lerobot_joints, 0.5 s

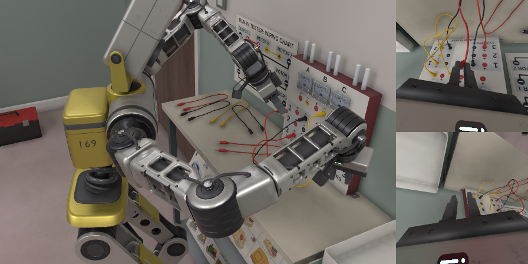R joints 107 62 -90 86 110 -80 -27, 522 -300 234, 29 37 -88, -79 61 0, 23. L joints 127 25 -113 108 85 -66 81, 496 55 226, 57 -5 -82, 8 100 0, 10. Torso joints 343. Base. Camera 111 -972 798, 10 85 -52, 99 -13 -1
{"right_j1.pos": 106.7, "right_j2.pos": 61.8, "right_j3.pos": -90.5, "right_j4.pos": 85.7, "right_j5.pos": 109.6, "right_j6.pos": -79.7, "right_j7.pos": -27.1, "right_grip.pos": 21, "left_j1.pos": 127.1, "left_j2.pos": 24.5, "left_j3.pos": -112.9, "left_j4.pos": 108.1, "left_j5.pos": 85.1, "left_j6.pos": -65.9, "left_j7.pos": 80.7, "left_grip.pos": 9, "t1.pos": 343.0, "forward.pos": 0.0, "left.pos": 0.0, "turn_left.pos": 0.0}

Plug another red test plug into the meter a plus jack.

{"right_j1.pos": 106.7, "right_j2.pos": 61.8, "right_j3.pos": -90.5, "right_j4.pos": 85.8, "right_j5.pos": 109.5, "right_j6.pos": -79.7, "right_j7.pos": -27.0, "right_grip.pos": 21, "left_j1.pos": 126.1, "left_j2.pos": 24.8, "left_j3.pos": -117.8, "left_j4.pos": 98.9, "left_j5.pos": 85.3, "left_j6.pos": -72.4, "left_j7.pos": 89.1, "left_grip.pos": 0, "t1.pos": 343.4, "forward.pos": 0.3, "left.pos": 0.0, "turn_left.pos": 0.0}
